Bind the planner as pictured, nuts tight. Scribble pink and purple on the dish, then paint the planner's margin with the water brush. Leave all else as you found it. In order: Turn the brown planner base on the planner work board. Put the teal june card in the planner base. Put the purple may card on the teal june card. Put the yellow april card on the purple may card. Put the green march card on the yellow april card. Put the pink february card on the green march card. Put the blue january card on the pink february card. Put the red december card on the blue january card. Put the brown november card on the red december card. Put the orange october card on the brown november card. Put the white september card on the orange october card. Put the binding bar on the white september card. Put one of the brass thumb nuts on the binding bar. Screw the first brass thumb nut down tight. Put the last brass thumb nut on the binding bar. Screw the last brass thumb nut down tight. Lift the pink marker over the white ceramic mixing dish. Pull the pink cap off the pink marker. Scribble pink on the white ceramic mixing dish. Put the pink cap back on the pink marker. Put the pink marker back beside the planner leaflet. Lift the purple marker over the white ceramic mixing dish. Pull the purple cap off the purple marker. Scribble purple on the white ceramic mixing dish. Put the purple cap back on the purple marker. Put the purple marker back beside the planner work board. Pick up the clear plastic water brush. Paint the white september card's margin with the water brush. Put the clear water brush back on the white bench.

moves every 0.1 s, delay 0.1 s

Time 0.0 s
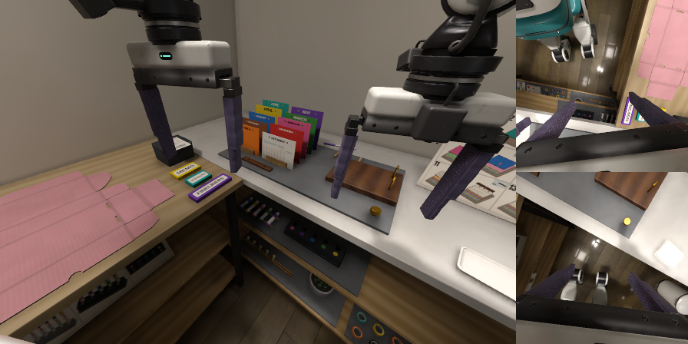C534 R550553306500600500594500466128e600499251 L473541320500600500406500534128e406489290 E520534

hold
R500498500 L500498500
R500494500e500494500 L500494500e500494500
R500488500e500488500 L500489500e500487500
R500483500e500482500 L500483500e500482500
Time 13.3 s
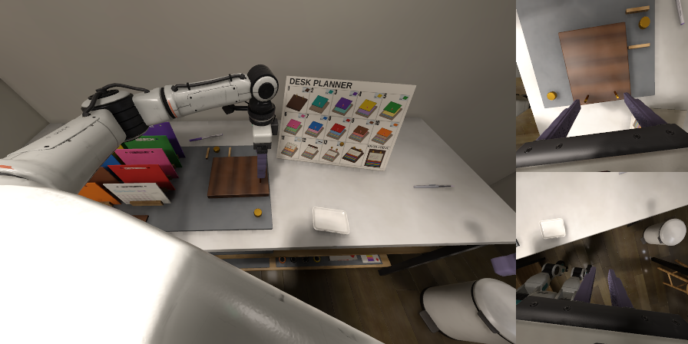C551 R601580263500600500591500460030e629523194 L501615351500600500495500600104e430552326 E524552

L499520500
L499516500
L500513499
L501507500
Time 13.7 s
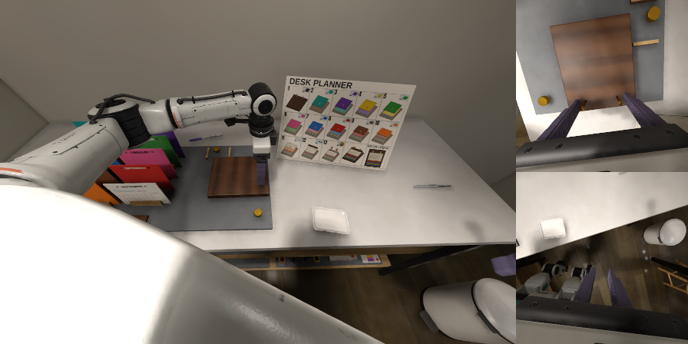C551 R601580263500600500591500460030e629523194 L501624351500600500495500600104e430555325 E524552

L500502500500500500460
L500500500500500500460
L500500500500500500460
hold
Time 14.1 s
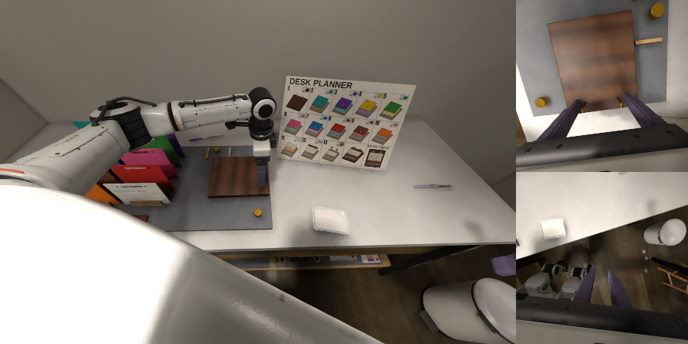C551 R601580263500600500591500460030e629523194 L501626351500600500495500600099e430556325 E524552

L500500500500500500460
L500500501500500500490
L500500501500500500490
L500500501500500500490
L500499501
L500492501
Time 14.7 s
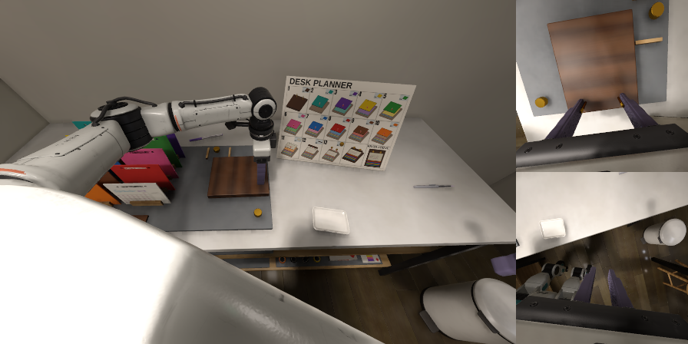C551 R601580263500600500591500460030e629523194 L501626351500600500495500600085e431556325 E524552

L500484500e499489503
L500480499
L501478499500501500500
L501479500
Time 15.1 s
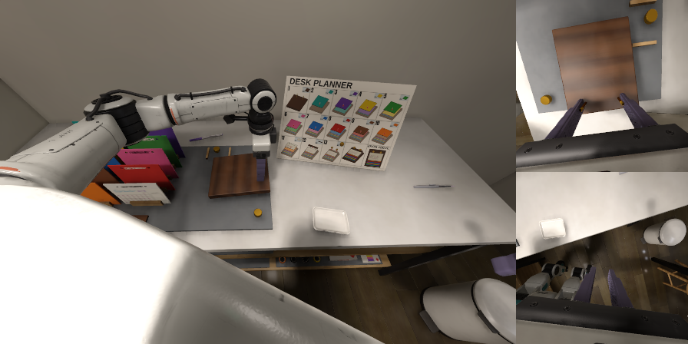C551 R601580263500600500591500460030e629523194 L501620351500600500496500600086e430553326 E524552

L501481499
L499488495500505501500
L497495491500510501500
L495499487500514501500
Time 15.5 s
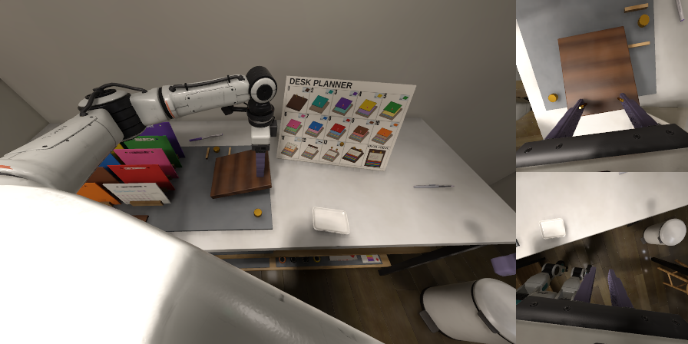C551 R601580263500600500591500460030e629523194 L500614349501600500504500600086e428551326 E524552

L493499485499517501500
L491499482499521500500
L489499478499526500500
L484499473499531501500
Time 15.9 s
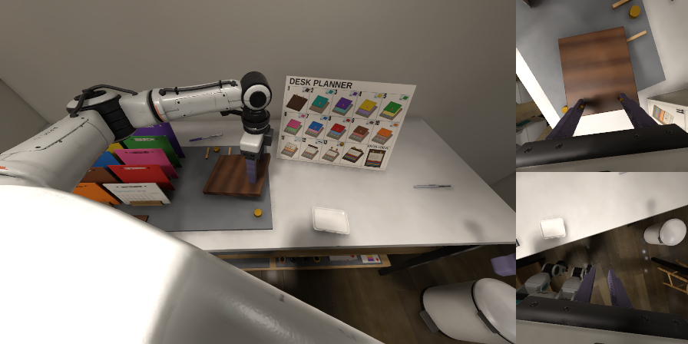C551 R601580263500600500591500460030e629523194 L496614340500600501535499594086e423551325 E524552

L479499471499536500500
L474500471500541500500
L469500471499544500500
L466500474499544500500e463491485
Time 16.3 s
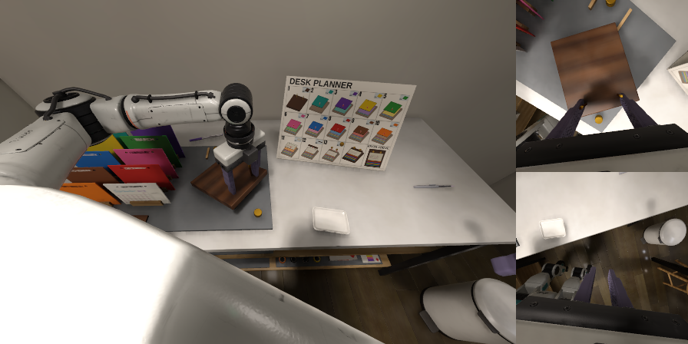C551 R601580263500600500591500460030e629523194 L485614328500600501582499557082e410550320 E524552

L463500477498543501490e464489483
L465502484498538501460e468490482
L479502492499522500460
L494501498499507500460
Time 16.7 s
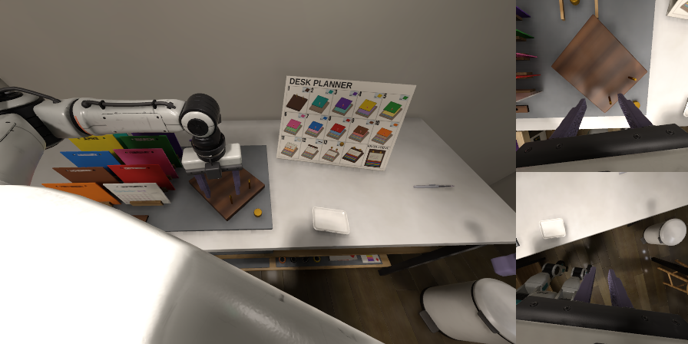C551 R601580263500600500591500460030e629523194 L472614321500600501599500510075e398546314 E524552

R500500500
hold
hold
hold
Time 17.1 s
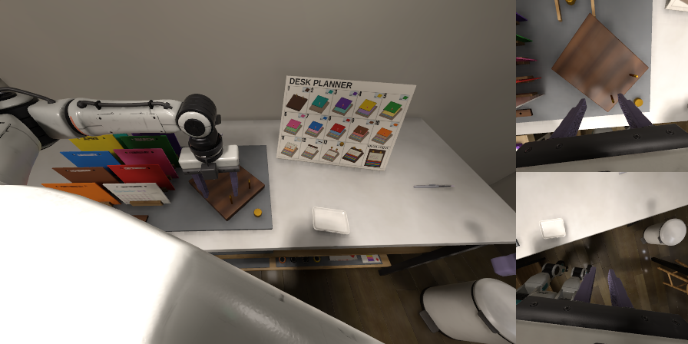C551 R601580263500600500591500460030e629523194 L472614321500600500600500508068e397546313 E524552

L500500500500500500460
L498500500500500501460
L498501500500500500472
L500501500
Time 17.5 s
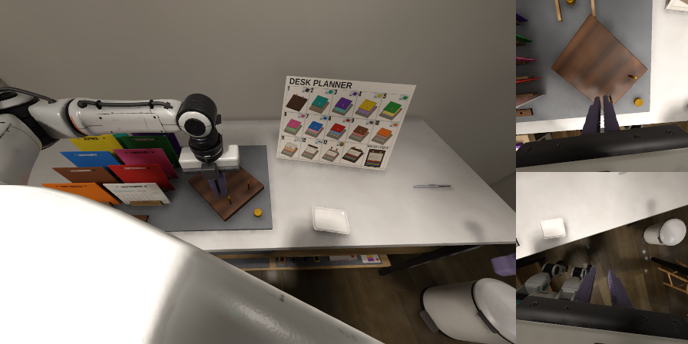C551 R601580263500600500591500460030e629523194 L472614321500600500600500508000e397545313 E524552

L501500500500500500540
L502495500500498500540
L504488501500494500540
L508489503500487500540
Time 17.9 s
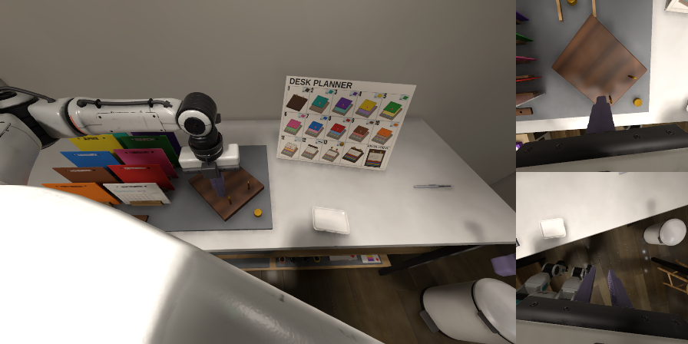C551 R601580263500600500591500460030e629523194 L472612321500600500599500512001e398545314 E524552

L512496505500481500540
L515499505500478500540
L515499505500477500540
L515499505500477500540
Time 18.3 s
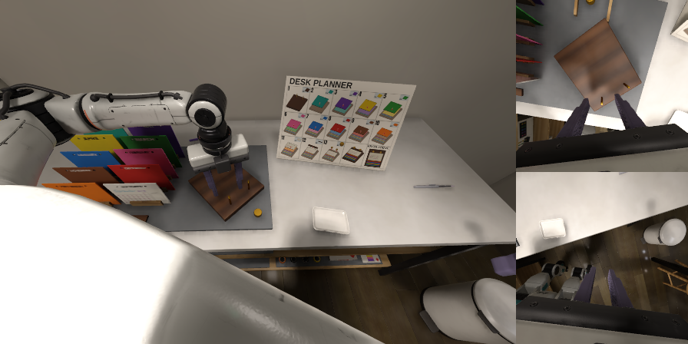C551 R601580263500600500591500460030e629523194 L478611323500600500590500543081e403546318 E524552

L515500505501477500523
L513503504501480500500
L511505503500484500500
L507505502500490500500
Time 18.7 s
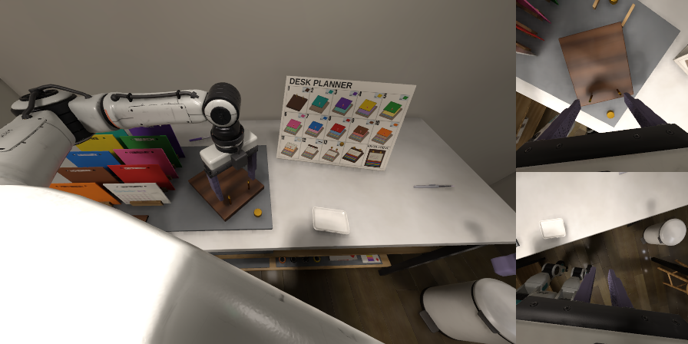C551 R601580263500600500591500460030e629523194 L484612325500600500573500568104e409548320 E524552

hold
hold
hold
hold
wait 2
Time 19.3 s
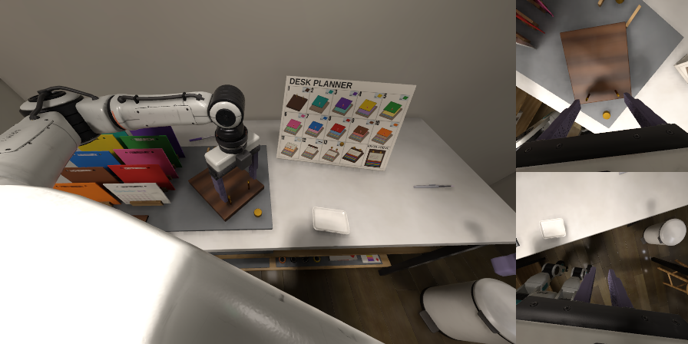C551 R601580263500600500591500460030e629523194 L485612325500600500571500571104e410549321 E524552

L499511501
L499522501
L499525501500499500500
L499522501
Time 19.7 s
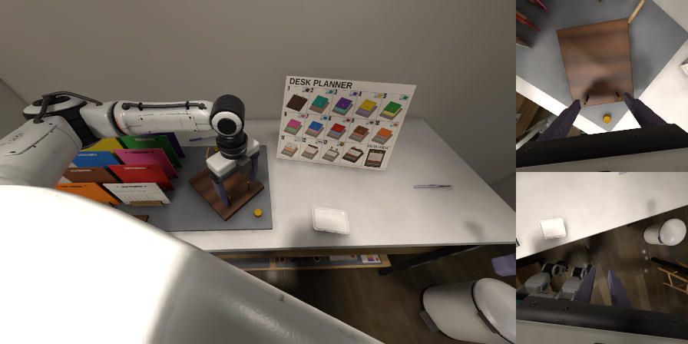C551 R601580263500600500591500460030e629523194 L485619325500600500571500571104e410551320 E524552

L500518501
L501514501e500501500
L500508500e499499500
L500502500
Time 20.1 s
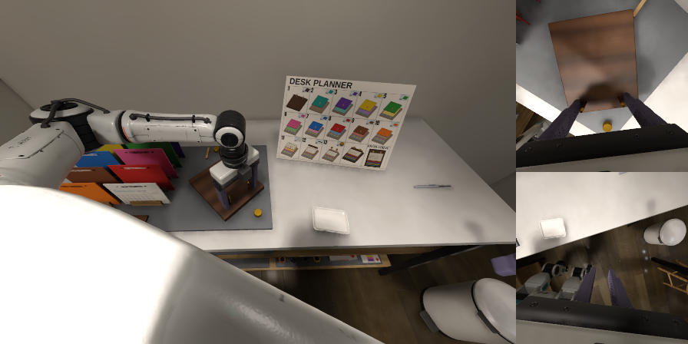C551 R601580263500600500591500460030e629523194 L485626326500600500570500571104e410553319 E524552

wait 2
L500500500500500500460
L500500500500500500460
L500500500500500500460
L500500500500500500460
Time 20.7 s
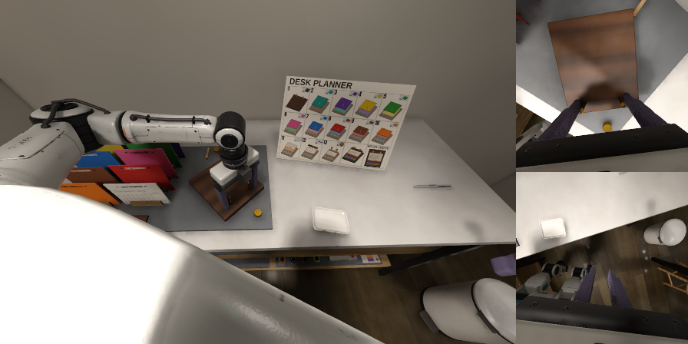C551 R601580263500600500591500460030e629523194 L485626326500600500570500571086e410553319 E524552

L499500500500500500490
L499500500500500500490
L499500500500500500490
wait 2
L500499500500501500500
L498499499
L495499497
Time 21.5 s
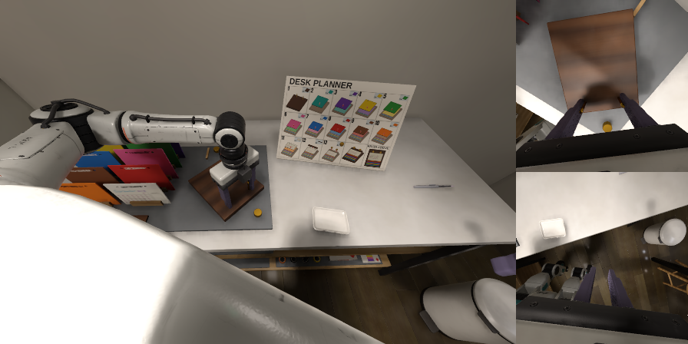C551 R601580263500600500591500460030e629523194 L484626326500600500571500571085e410553319 E524552

L491499495500502500500
L489499493500503500500
L489499492500506500500
L488499492500509500500
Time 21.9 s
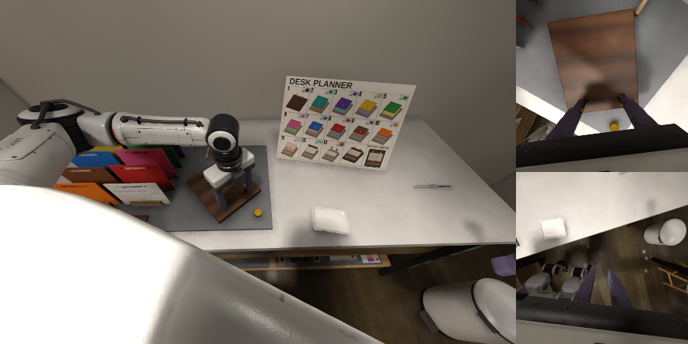C551 R601580263500600500591500460030e629523194 L480626323500600500575500566086e405553317 E524552

L487499492500511500500
L488499492500513501500
L489499493500514501500
L491499494500515500500
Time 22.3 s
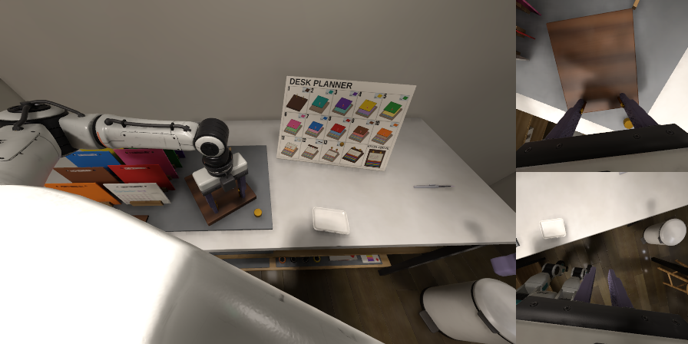C551 R601580263500600500591500460030e629523194 L476626320500600500585500553086e401551315 E524552

L492499496500516500500
L492499497500516500500
L491499497500516500500
L491499497500516500500
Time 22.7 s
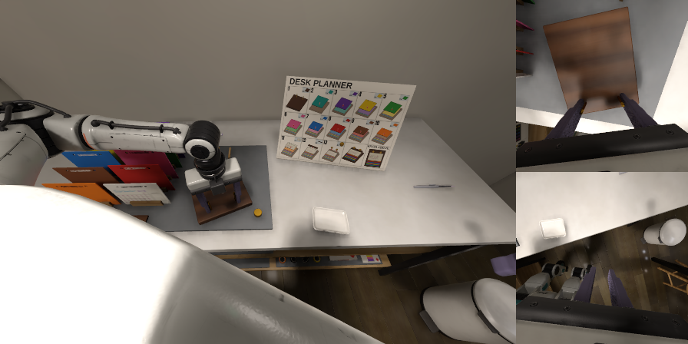C551 R601580263500600500591500460030e629523194 L471626318500600500594500533085e397550313 E524552

L493499498500512500500
hold
hold
hold
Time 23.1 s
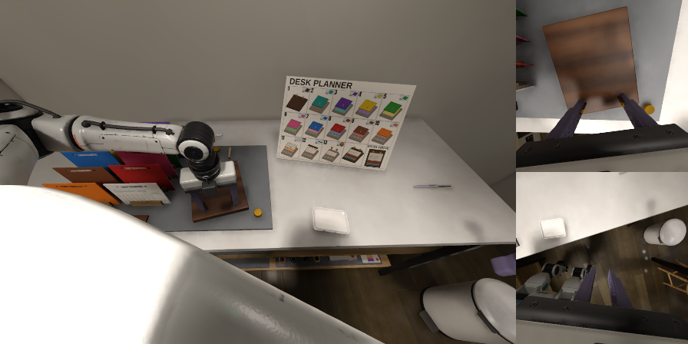C551 R601580263500600500591500460030e629523194 L469626317500600500598500520085e395549311 E524552

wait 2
L499499500500504500500
L497499499500507500500
L496499499500509500500
L496499499500510500500
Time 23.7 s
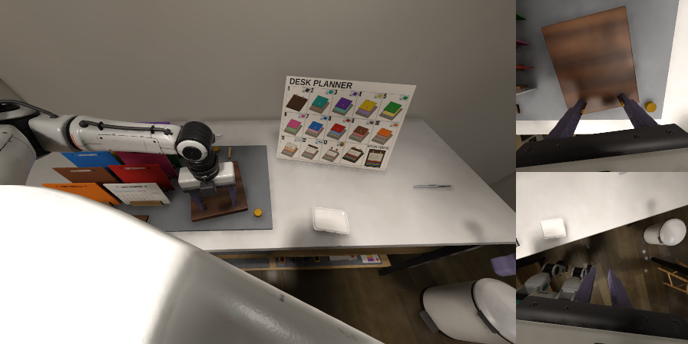C551 R601580263500600500591500460030e629523194 L468626317500600500599500515085e394549310 E524552

L495499499500511500500
L493499499500513500500
L492499500500515500500
L492499500500517500500
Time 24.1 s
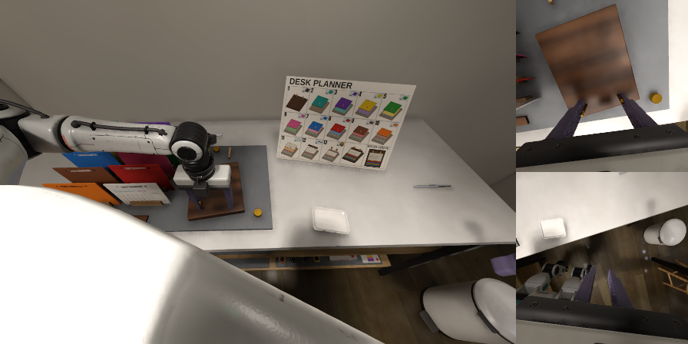C551 R601580263500600500591500460030e629523194 L465626316500600500600500497084e392548309 E524552

L490500500500518500500
L490500501500518500490
L489500502501517501490
L489500503500516501460
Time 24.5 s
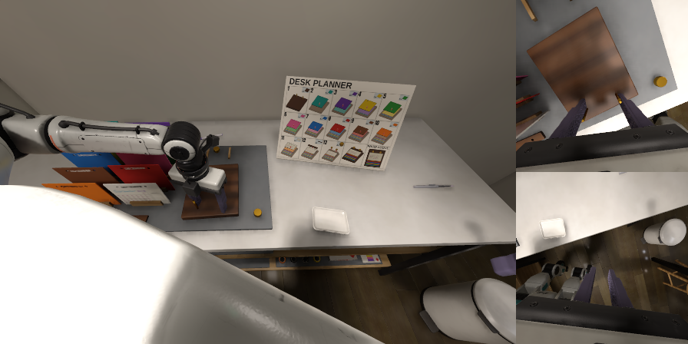C551 R601580263500600500591500460030e629523194 L461626317500600500594500467077e388546306 E524552

L491501502500511500460
L494501502500504500460
L496501502500500501460
L497501503500499501462
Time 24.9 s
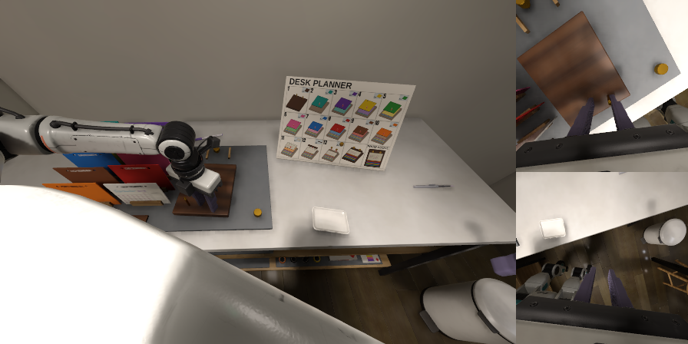C551 R601580263500600500591500460030e629523195 L460626317500600500590500456038e386545305 E524552

hold
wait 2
L500500500500500500500
hold
hold
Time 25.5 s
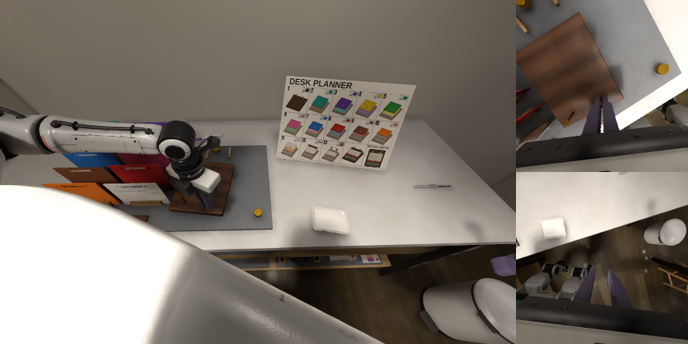C551 R601580263500600500591500460030e629523194 L460626317500600500590500456005e387545305 E524552

hold
hold
L500500500500500500518
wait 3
L500499500
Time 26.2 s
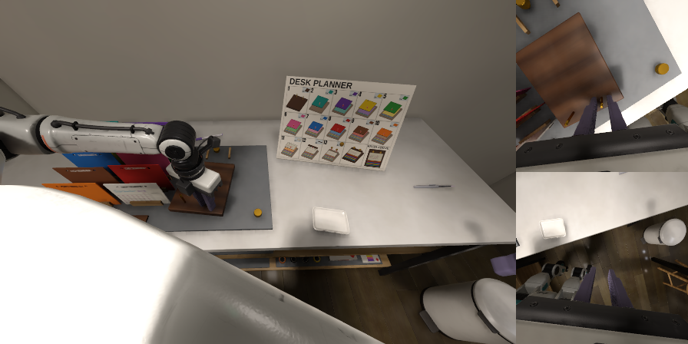C551 R601580263500600500591500460030e629523194 L460626317500600500590500456023e387545305 E524552

L500485500
L500467501500499500500
L498464507500492501500
L495471516501483502476
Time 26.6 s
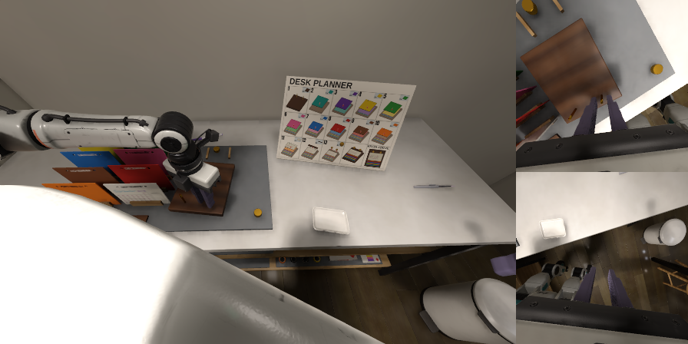C551 R601580263500600500591500460030e629523194 L460618317501600500590499456023e386543304 E524552

L490482525502474503500
L485492531504467503500
L482499532506464503500
L480504530507464504500
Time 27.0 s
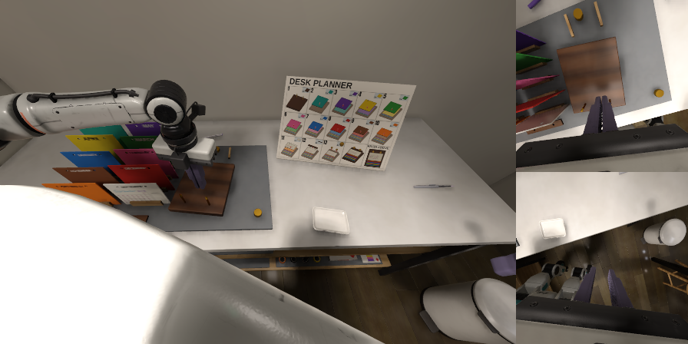C551 R601580263500600500591500460030e629523194 L456610327497600503600504493000e386540304 E524552

L479506529508464504500
L480507528509464504500
L482506527508464504500
L483505526506464504500e508502508
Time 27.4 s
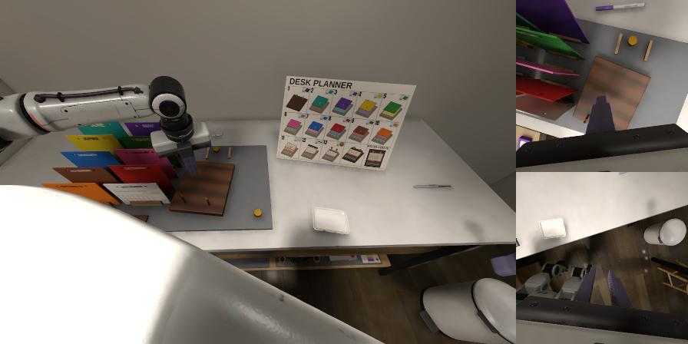C551 R601580263500600500591500460030e629523194 L447612340487599509588507548000e386541305 E524552

L482506524505464504500e509500509
L481506522505463504500
L480507519505464504500
L479509515506467503500
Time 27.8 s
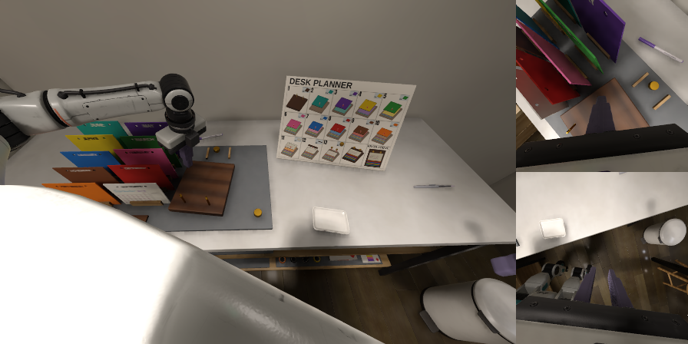C551 R601580263500600500591500460030e629523194 L438614351477597507548506588000e390542308 E524552

L481514510505476502500
L485518506503486501500
L491514502501494501500
hold
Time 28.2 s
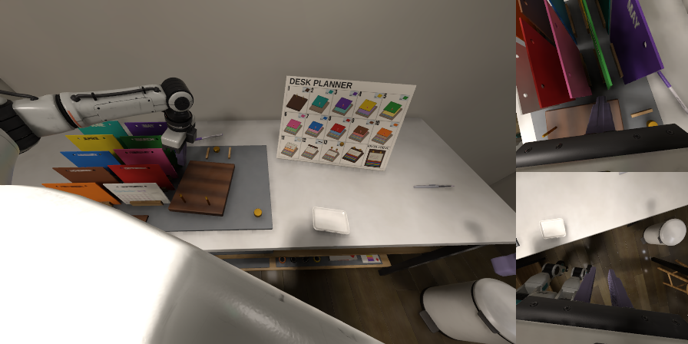C551 R601580263500600500591500460030e629523194 L430621356472596502510501599000e391545309 E524552

L500500500501500500500
hold
hold
hold
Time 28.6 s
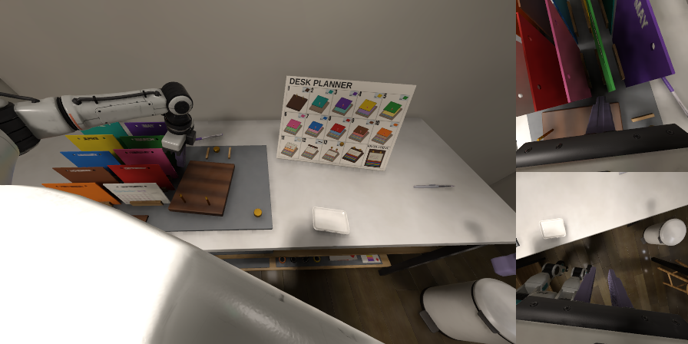C551 R601580263500600500591500460030e629523194 L429622356471596503510500600000e390545308 E524552

hold
L499509500
L497518500500501501500
L496519501
L497515501500501500500
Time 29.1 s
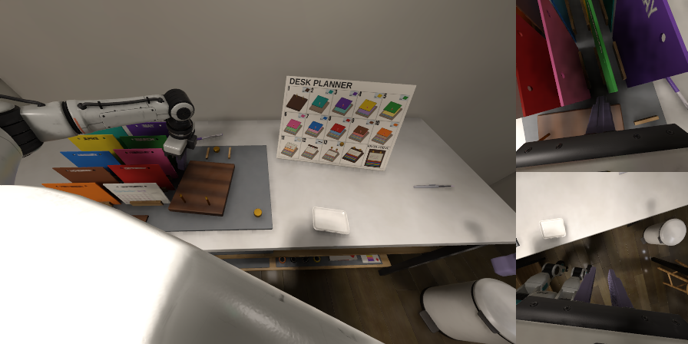C551 R601580263500600500591500460030e629523194 L428628356470595503511500599000e391546309 E524552

L500508500
L504502500500502499500
L508500502500505499500
L511500503500509499500
